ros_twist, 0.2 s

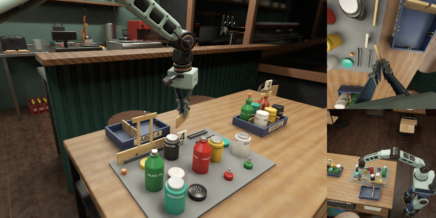R 699 66 107, 18 8 -98, -42 91 0, 5. Base. Camera 181 -465 416, 57 73 -37, 79 -61 2

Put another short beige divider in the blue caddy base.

twist: {linear: {x: -0.068, y: 0.072, z: 0.023}, angular: {x: 0.03, y: 0.02, z: 0.72}}
gripper: {position: 0.000}
cmd_vel: {linear: {x: 0.000, y: 0.000}, angular: {z: 0.00}}
